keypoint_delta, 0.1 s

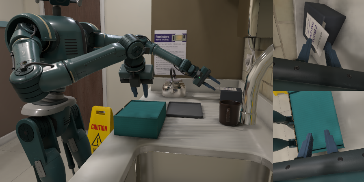R 15 183 849, 15 82 56, 97 -1 -24, 28. L 449 244 1339, 84 53 -7, -51 84 19, 32. Base. Camera 336, 0 20 98, 100 0 0

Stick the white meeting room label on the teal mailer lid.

R500500500 L506496500500500500500500500 B500500500
